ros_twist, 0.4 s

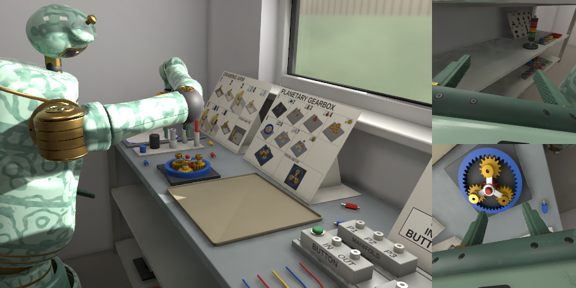R 524 105 896, 5 3 -100, -95 31 -4, 60. L 232 310 607, 69 -72 -7, -71 -66 -25, 110. Base. Camera 24 -1100 1276, 45 84 -30, 88 -47 1

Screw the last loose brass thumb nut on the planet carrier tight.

right_twist: {linear: {x: -0.030, y: -0.026, z: 0.049}, angular: {x: 0.22, y: -0.37, z: 0.49}}
right_gripper: {position: 0.060}
left_twist: {linear: {x: 0.000, y: 0.000, z: 0.000}, angular: {x: 0.00, y: 0.00, z: 0.00}}
left_gripper: {position: 0.110}
cmd_vel: {linear: {x: 0.000, y: 0.000}, angular: {z: 0.000}}
